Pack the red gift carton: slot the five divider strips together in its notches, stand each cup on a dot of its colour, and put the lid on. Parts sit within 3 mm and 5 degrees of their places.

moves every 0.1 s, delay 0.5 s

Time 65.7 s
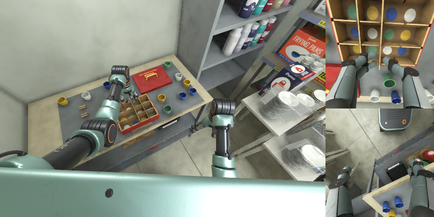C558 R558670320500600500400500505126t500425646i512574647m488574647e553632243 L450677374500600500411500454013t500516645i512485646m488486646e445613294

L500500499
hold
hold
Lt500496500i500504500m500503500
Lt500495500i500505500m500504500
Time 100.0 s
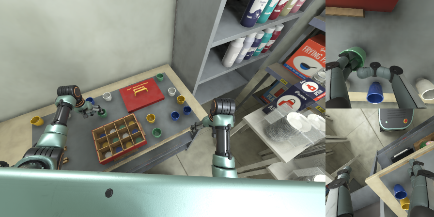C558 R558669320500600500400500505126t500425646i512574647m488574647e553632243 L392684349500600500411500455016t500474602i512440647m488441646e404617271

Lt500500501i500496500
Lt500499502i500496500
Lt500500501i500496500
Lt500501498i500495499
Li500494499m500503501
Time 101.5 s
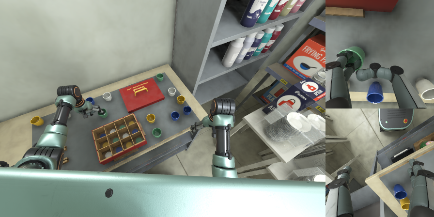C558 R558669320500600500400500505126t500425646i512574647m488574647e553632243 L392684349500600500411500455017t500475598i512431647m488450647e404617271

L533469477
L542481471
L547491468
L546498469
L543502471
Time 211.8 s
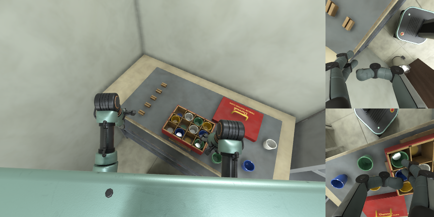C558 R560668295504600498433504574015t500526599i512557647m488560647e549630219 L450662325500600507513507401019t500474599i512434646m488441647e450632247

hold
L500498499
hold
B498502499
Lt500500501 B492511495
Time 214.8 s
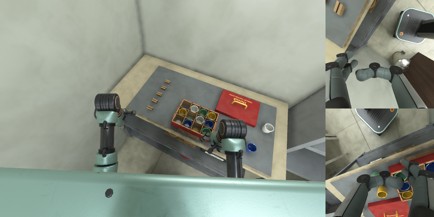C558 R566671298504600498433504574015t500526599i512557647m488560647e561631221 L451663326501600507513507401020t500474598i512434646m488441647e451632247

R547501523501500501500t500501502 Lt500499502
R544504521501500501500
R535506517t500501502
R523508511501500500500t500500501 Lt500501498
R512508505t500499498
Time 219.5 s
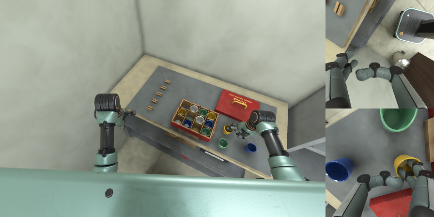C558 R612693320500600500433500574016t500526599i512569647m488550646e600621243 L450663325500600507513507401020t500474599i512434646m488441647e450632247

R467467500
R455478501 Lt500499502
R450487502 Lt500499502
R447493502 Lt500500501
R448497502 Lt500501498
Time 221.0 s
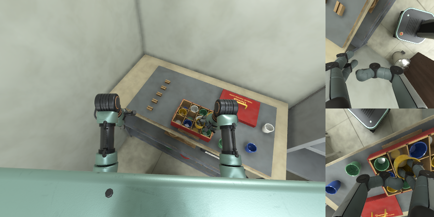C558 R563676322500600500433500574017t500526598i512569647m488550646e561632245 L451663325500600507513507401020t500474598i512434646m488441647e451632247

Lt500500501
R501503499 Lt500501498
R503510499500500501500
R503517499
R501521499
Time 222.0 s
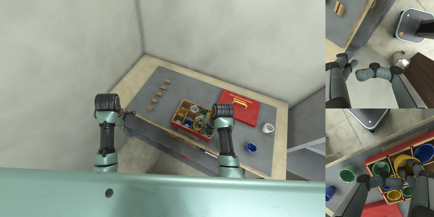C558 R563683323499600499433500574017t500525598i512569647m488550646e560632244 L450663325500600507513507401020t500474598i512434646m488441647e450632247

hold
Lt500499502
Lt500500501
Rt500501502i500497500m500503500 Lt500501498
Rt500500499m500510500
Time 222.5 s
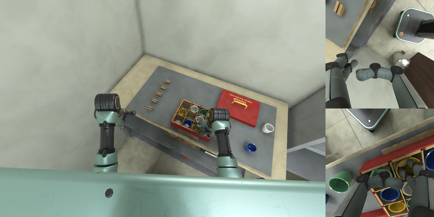C558 R563692323499600499433500574017t500526598i512569647m488550646e560632243 L450663325500600507513507401020t500474599i512434646m488441647e450632247

Rm500513499
Rt500499499
Rm500503500
Rm500499501
Rt500500501
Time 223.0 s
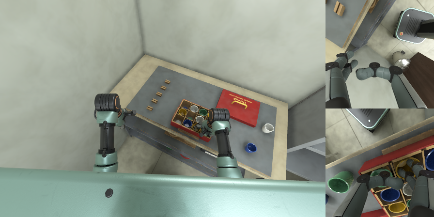C558 R563692323499600499433500574016t500526599i512567647m488551646e560632243 L450663325500600507513507401019t500474600i512434646m488441647e450632247

Rt500501501 Lt500499501
Rt500501501m500499500
Rt500501501 Lt500499502
Rt500501502 Lt500499502
Lt500500501
Lt500501498
Rt500499498
Lt500501498
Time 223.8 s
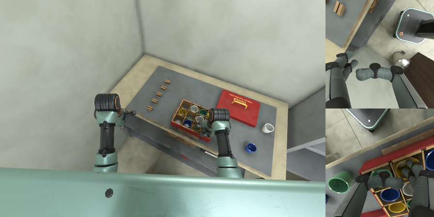C558 R563692323499600500433500574020t500526599i512566647m488560647e560632243 L450663325500600507513507401019t500474599i512434646m488441647e450632247

R500500499
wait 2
R501499499 Lt500500501
hold
R500499499t500501501 Lt500499501
R499496499 Lt500499501
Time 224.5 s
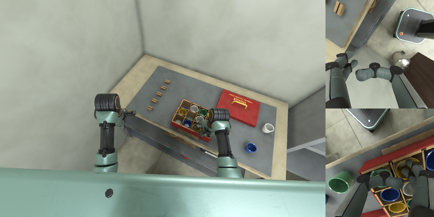C558 R563692323499600500433500574020t500526599i512566647m488559647e560632243 L450663325500600507513507401020t500474598i512434646m488441647e450632247

R499486499t500501502 Lt500499502
R503476497 Lt500500501
R511469492 Lt500501498
R521469485t500499498
R531478478
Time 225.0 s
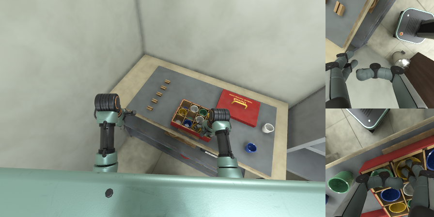C558 R563692322499600500433500574019t500526599i512566647m488559647e560632243 L450663325500600507513507401019t500474600i512434646m488441647e450632247

R538488474t500499498
R541495472
R540498473
R540501473501500500500 Lt500500501
R536503475t500500501
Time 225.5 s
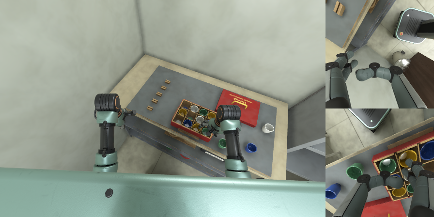C558 R570679318499600500433500574019t500526600i512566647m488559647e566632240 L451663325500600507513507401020t500474599i512434646m488441647e450632246

R530507478 Lt500499501
R521509485t500501501 Lt500499502
R510510492t500501501
R502508497t500501502
R499503499t500500501 Lt500501498
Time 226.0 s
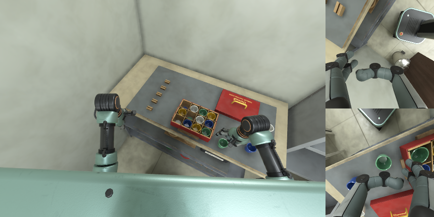C558 R591678304499600501433499574020t500526598i512566647m488559647e596623226 L450663325500600507513507401020t500474599i512434646m488441647e450632247

R499500499t500499498
hold
hold
R500506498499500499500
R500514498
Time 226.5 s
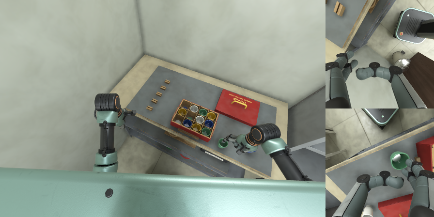C558 R598683299499600501433499574019t500527601i512566647m488559647e608614220 L450663326500600507513507401019t500474601i512434646m488441647e450632247

R499518499
R499518499t500500501 Lt500499501
R499516499
R499512499t500501501 Lt500499502
Rt500501502 Lt500499502
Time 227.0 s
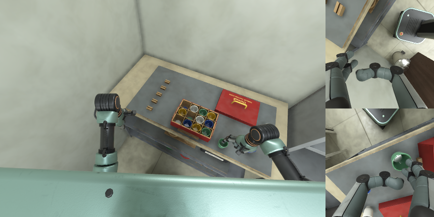C558 R598684299500600500433500574020t500526598i512566647m488559647e607614220 L450663326500600507513507401020t500475599i512434646m488441647e450632247

R500500499 Lt500500501
Lt500501498
Rt500499498
Ri500501500m500492500 Lt500501498
Ri500502500m500490501
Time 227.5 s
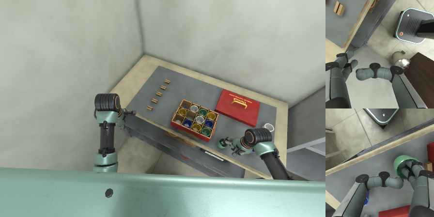C558 R598693298500600499433500574019t500526599i512566647m488559647e601619221 L450663325500600507513507401019t500474600i512434646m488441647e450632247

Ri500503500m500490500
hold
Ri500502500m500495499 Lt500500501
Ri500503499m500494499
Rt500501501i500505498m500492499 Lt500499501
Ri500506498m500491500 Lt500499501
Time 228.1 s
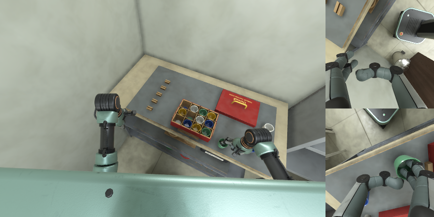C558 R599693299500600500433500574018t500526599i512567647m488553647e601619221 L450663325500600507513507401020t500474598i512434646m488441647e450632247

Rt500501502i500508497m500490500 Lt500499502
Rt500501502i500510496m500490501 Lt500500501
Lt500501498
hold
hold
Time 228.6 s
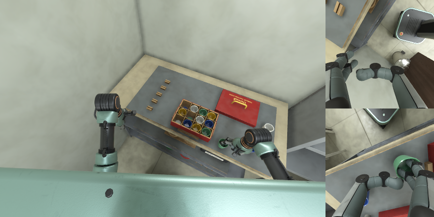C558 R599693299500600500433500574015t500526599i512567647m488549646e601619221 L450663325500600507513507401020t500474599i512434646m488441647e450632247

R499491499
R499480500
R497469502
R493462506 Lt500500501
R483464515
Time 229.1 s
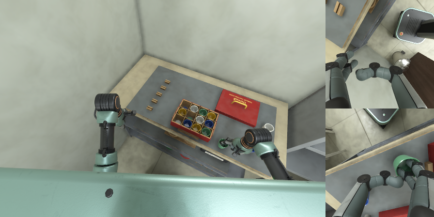C558 R599693299500600500433500574013t500527601i512567647m488548647e601619221 L450663325500600507513507401020t500474599i512434646m488441647e450632247

R473472526 Lt500499501
R466482533 Lt500499502
R463488536
R463493536
R463496536 Lt500501498
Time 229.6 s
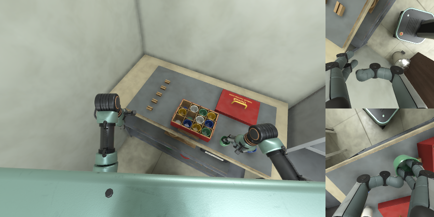C558 R597682300500600500433500574013t500527601i512567647m488548647e606615221 L450663326500600507513507401020t500474598i512434646m488441647e450632247

R464499535
R464500535
R464501535
R464503535
R470506529
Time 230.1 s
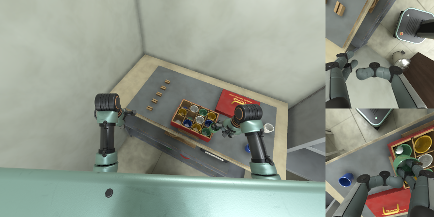C558 R581673317500600499433500574013t500527601i512567647m488548647e583629239 L450663325500600507513507401019t500474601i512434646m488441647e450632247

R479508521
R490509510 Lt500499501
R498508502
Lt500499502
R500501498 Lt500499502
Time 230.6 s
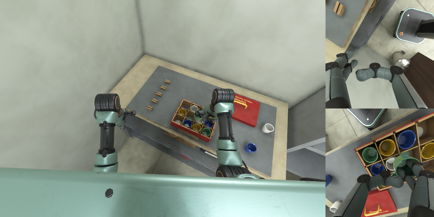C558 R562674337500600499433501574013t500527601i512567647m488548647e558629259 L450663325500600507513507401020t500475599i512434646m488441647e450632246

Lt500500501
Lt500501498
R500500499
R501505499500500501500 Lt500501498
R501511499499500502500
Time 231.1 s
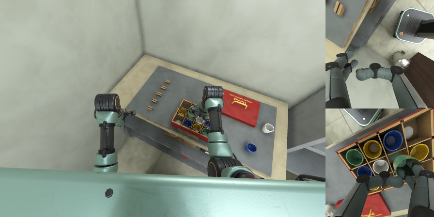C558 R556678343500600499433501574013t500527601i512567647m488548647e553627264 L450663325500600507513507401019t500474600i512434646m488441647e450632246

R501517499
R501522499
R500522499 Lt500500501
R500518499
R500513499 Lt500499501
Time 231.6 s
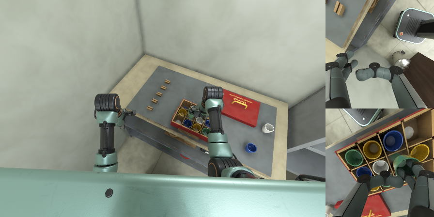C558 R556680343500600499433500574013t500527601i512567647m488548647e554628264 L451663325500600507513507401020t500474599i512434646m488441647e450632246

R500507499 Lt500499501
R500502499 Lt500499502
Lt500500501
Lt500501498
hold
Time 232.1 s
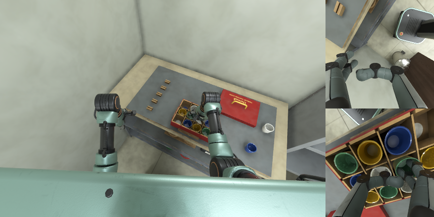C558 R556689343498600498433500574013t500527601i512567647m488548647e555627264 L450663325500600507513507401020t500474599i512434646m488441647e450632246

Rt500498498i500496500m500509500
Rm500512499
Rt500499498m500516498
Rm500510499
Rm500502500 Lt500500501
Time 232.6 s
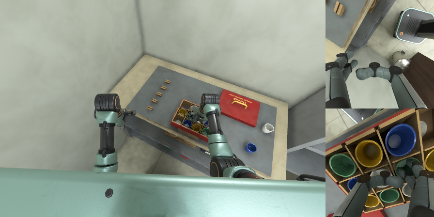C558 R557692343498600498433500574013t500527601i512567647m488548647e555627264 L450663325500600507513507401019t500474601i512434646m488441647e450632246

Rm500497501
Rt500500501 Lt500499501
Lt500499502
Rt500501501
Rt500501502
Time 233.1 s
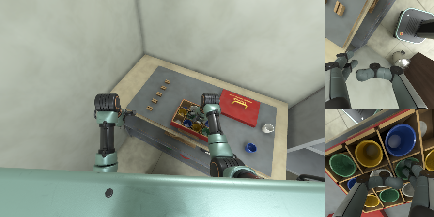C558 R557692343498600499433500574020t500526599i512563647m488562646e556627264 L450663325500600507513507401020t500475598i512434646m488441647e450632246

Rt500501501 Lt500501498
Rt500499498
hold
R499498499
R499489499
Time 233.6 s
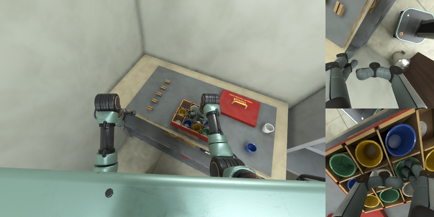C558 R557692343498600499433500574018t500526600i512563647m488560647e556627264 L450663325500600507513507401019t500474601i512434646m488441647e450632246

R502478498
R512470495
R523470490500498500500t500500501 Lt500499501
R535477486500492500500
R543485483500485500500 Lt500499502
R546492482500479500500t500501502 Lt500499502
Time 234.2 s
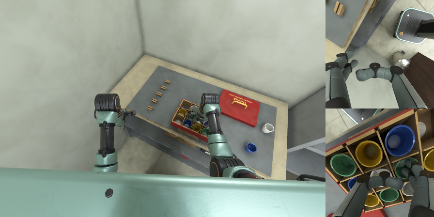C558 R556691343498600499433500574019t500526598i512563647m488560647e555628264 L450663325500600507513507401020t500475599i512434646m488441647e450632246

R547496482500474500500 Lt500500501
R547498482500471500500t500501501 Lt500501498
R546499482500471500500t500499498
R545499482501471500500t500499497 Lt500501498
R547499482501470500500
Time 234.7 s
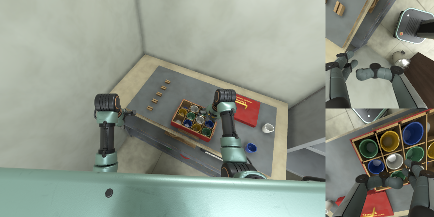C558 R571678337499600499425500566019t500526599i512563647m488560647e567629259 L451663325500600507513507401019t500474600i512434646m488441647e450632246

R546499482500471500500
R547499481500471500500
R545500482501471500500 Lt500500501
R544500482501471500500t500500501
R546501482501471500500 Lt500499501
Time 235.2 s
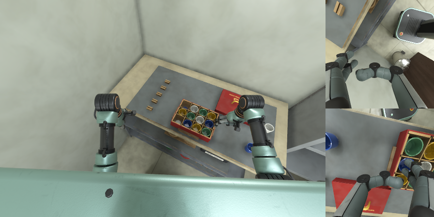C558 R596677328499600499402499519019t500526599i512563647m488560647e592625249 L450663325500600507513507401020t500474599i512434646m488441647e450632246

R544503482501472499500t500501502 Lt500499501
R537506485501475499500 Lt500499502
R527508489500481500500t500501502 Lt500500501
R515508493500489500500t500500501 Lt500501498
R504507497t500499498
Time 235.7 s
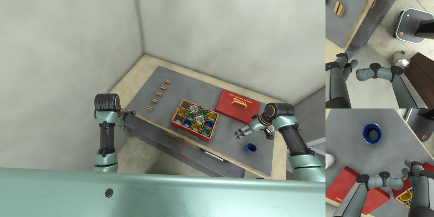C558 R620678319499600500406499465019t500526598i512563647m488560647e613612240 L450663325500600507513507401020t500474599i512434646m488441647e450632247

R498504499
R498501499
hold
hold
R500506501500500499500 Lt500500501
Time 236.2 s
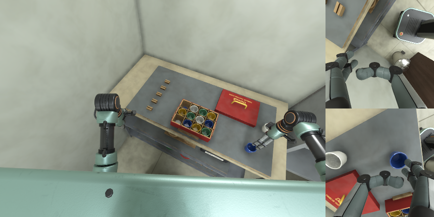C558 R637681312499600500425499433018t500527601i512563647m488560647e621604237 L450663325500600507513507401019t500474601i512434646m488441647e449632247

R500513503t500500501
R499518502 Lt500499501
R499518500t500501502 Lt500499502
R499516499
R499511499t500501502
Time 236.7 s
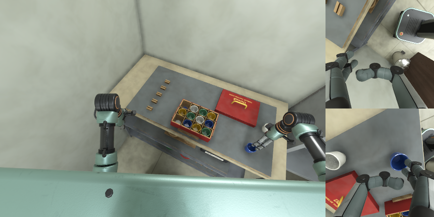C558 R638683312500600500426500432019t500526598i512563647m488560647e620605237 L450663325500600507513507401020t500475598i512434646m488441647e450632247

R499504499t500500501 Lt500501498
Rt500499498
hold
hold
hold
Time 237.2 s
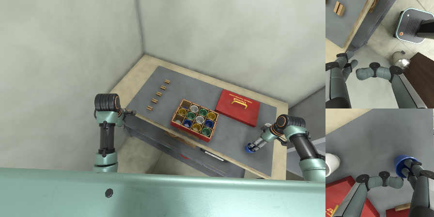C558 R638692313500600500426500432018t500526600i512563647m488560647e615610240 L450663325500600507513507401019t500474601i512434646m488441647e450632247

hold
Ri500504500m500491500
Ri500505500 Lt500499501
Rt500501501i500505500m500492500
R499499499m500496500 Lt500499502
Rt500501502m500497500 Lt500499502
Ri500502500m500495500 Lt500500501
Ri500503499m500493500 Lt500501498
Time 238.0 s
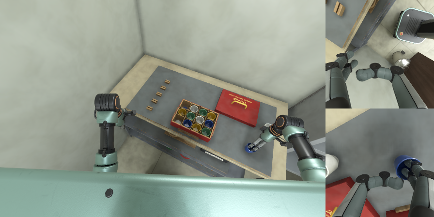C558 R638693313500600500426500432019t500525599i512563647m488559647e614611241 L450663325500600507513507401020t500475598i512434646m488441647e450632247

Rt500499498i500504498m500492499
Ri500505497m500492499 Lt500501498
Ri500506497m500492500
Ri500508497
hold
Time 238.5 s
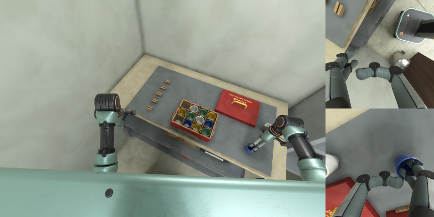C558 R638694313500600500426500432016t500526601i512568647m488551647e614611241 L450663325500600507513507401019t500473601i512434646m488441647e450632247

R499497499 Lt500500501
R499490499 Lt500499501
R499480499 Lt500499501
R497469500 Lt500499501
R491462504500501500500 Lt500499502
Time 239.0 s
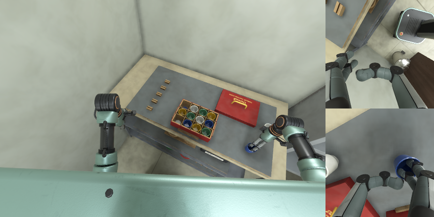C558 R638694313500600500426500432015t500526599i512567646m488549646e614611241 L450663325500600507513507401020t500475598i512434646m488441647e450632247

R474463513500507500500 Lt500500501
R457469523499513500500 Lt500501498
R447480530499520500500
R445489533500524500500
R444495532500525500500
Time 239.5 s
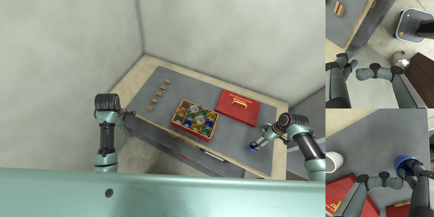C558 R638686313500600500426501432016t500526599i512567646m488549646e617607239 L450663325500600507513507401019t500474600i512434646m488441647e450632247

R443498532500526500500
R444499531500526500500
R444498531500525500500 Lt500500501
R442498532500526500500
R444499532501526500500 Lt500499501
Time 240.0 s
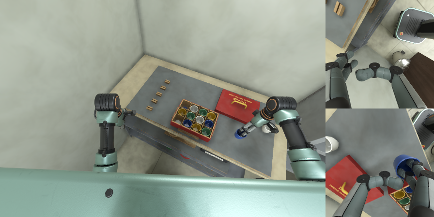C558 R617673326501600500411500455016t500525599i512567646m488549646e608615247 L450663325500600507513507401020t500474598i512434646m488441647e450632247

R444500532501526500500 Lt500499502
R444500532500526500500
R448501529500526500500
R453502526501525500500 Lt500501498
R465505519501521500500
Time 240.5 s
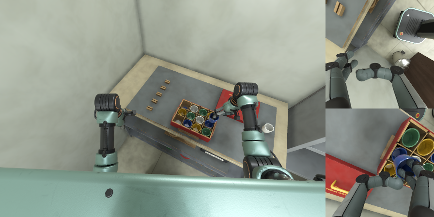C558 R587673344500600499400500502016t500526599i512567646m488549646e579624266 L450663325500600507513507401020t500474599i512434646m488441647e450632246

R475508513501517501500
R487509506501510501500
R497508501
R501504499
hold
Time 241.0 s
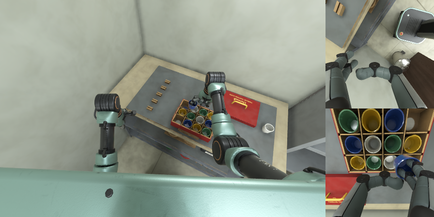C558 R559674361501600499412501548016t500525599i512567646m488549646e557619281 L451663325500600507513507401019t500474600i512434646m488441647e450632246

R500499499 Lt500500501
Lt500499501
R500500499 Lt500499502
R501505499500500501500 Lt500499502
R502512500500500502500 Lt500500501
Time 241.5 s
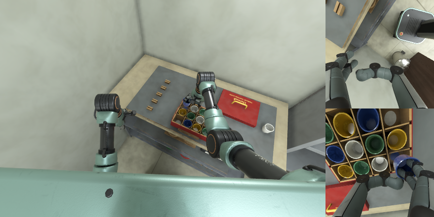C558 R552678365500600500421500561016t500526599i512567646m488549646e553616285 L450663325500600507513507401020t500474599i512434646m488441647e450632246

R502518500 Lt500501498
R500522499
R499521498 Lt500501498
R500518499
R500513499
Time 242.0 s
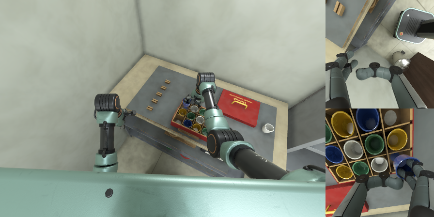C558 R552680365499600499421500561016t500525598i512567646m488549646e554616285 L450663325500600507513507401019t500474601i512434646m488441647e450632246

R500508499
Lt500500501
Lt500499501
Lt500499501
Lt500499501
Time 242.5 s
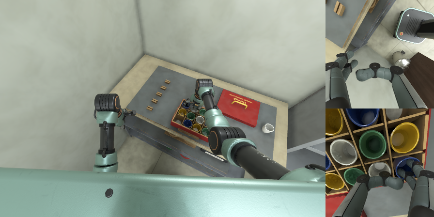C558 R552691365498600499421499561016t500525599i512567646m488549646e555614287 L450663325500600507513507401020t500475598i512434646m488441647e450632246

Rt500501502i500494500m500509500 Lt500499502
Rm500513499 Lt500500501
Rm500516497 Lt500501498
Rt500500498m500509499
Rt500499498m500501501
Rt500499498m500496502
